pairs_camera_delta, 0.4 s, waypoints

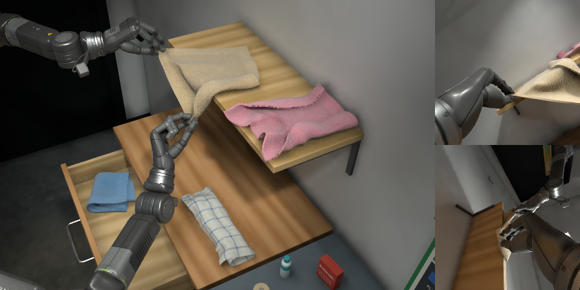R -68 -56 1161, 72 -69 6, -66 -66 36, 1, tips 16 37 126, 27 52 126, 6 54 127, -10 40 62, -21 40 56. L -145 -244 1202, 83 26 50, -52 71 49, 0, tips 15 -37 126, 23 -48 125, 9 -51 127, -10 -43 56, -22 -42 51. Base. Camera 1771, -1 -73 -68

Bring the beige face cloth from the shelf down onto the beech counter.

R: position x=-2 y=-1 z=+0 rotation rx=-0.1 ry=+0.0 rz=+0.0 grip=-1 thumb thumb_x=+2 thumb_y=+27 thumb_z=-11 index index_x=-7 index_y=-15 index_z=-5 middle middle_x=-1 middle_y=-13 middle_z=-7 ring ring_x=+0 ring_y=+0 ring_z=-5 little little_x=+0 little_y=+1 little_z=-3 | L: position x=+0 y=-1 z=+0 rotation rx=+0.1 ry=+0.0 rz=+0.0 thumb thumb_x=+2 thumb_y=-28 thumb_z=-11 index index_x=-3 index_y=+12 index_z=-5 middle middle_x=-4 middle_y=+13 middle_z=-7 ring ring_x=+0 ring_y=+0 ring_z=+0 little little_x=+1 little_y=+1 little_z=+0
